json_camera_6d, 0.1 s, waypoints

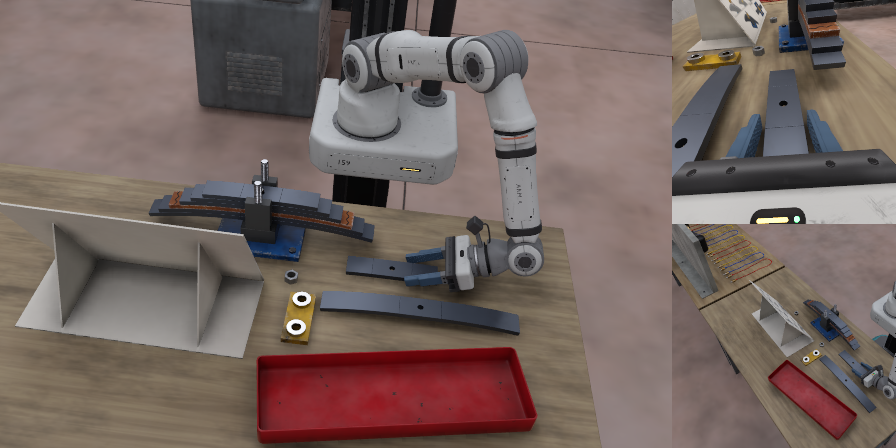R 153 92 1469, -95 15 28, 11 -66 74, 54. Base. Camera 1059, 6 -74 -67
{"arm": {"position": [0.153, 0.092, 1.469], "rotation": [-0.299, -0.734, -0.610, 0.114, -0.662, 0.741], "gripper": 0.054}, "base": [0.000, 0.000, 0.000]}

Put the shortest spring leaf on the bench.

{"arm": {"position": [0.153, 0.092, 1.469], "rotation": [-0.294, -0.739, -0.606, 0.114, -0.657, 0.745], "gripper": 0.058}, "base": [0.001, 0.000, 0.001]}
